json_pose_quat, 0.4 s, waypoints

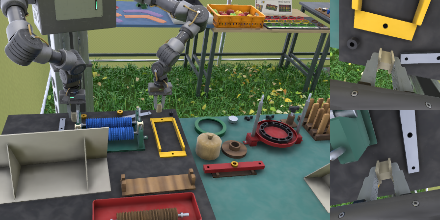R 327 -109 56, 0 0 -100, -31 -95 0, 24. L 403 293 56, 0 0 -100, -31 -95 0, 24. Base. Camera 1658 -414 957, -72 43 -54, 47 88 7
{"right": {"position": [0.327, -0.109, 0.056], "rotation": [0.002, 0.987, -0.159, 0.001], "gripper": 0.024}, "left": {"position": [0.403, 0.293, 0.056], "rotation": [0.001, -0.988, 0.155, -0.001], "gripper": 0.024}, "base": [0.000, 0.000, 0.000]}

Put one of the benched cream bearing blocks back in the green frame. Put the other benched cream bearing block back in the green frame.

{"right": {"position": [0.356, -0.109, 0.165], "rotation": [0.002, 0.987, -0.160, 0.000], "gripper": 0.000}, "left": {"position": [0.457, 0.209, 0.139], "rotation": [0.001, -0.988, 0.155, 0.000], "gripper": 0.000}}
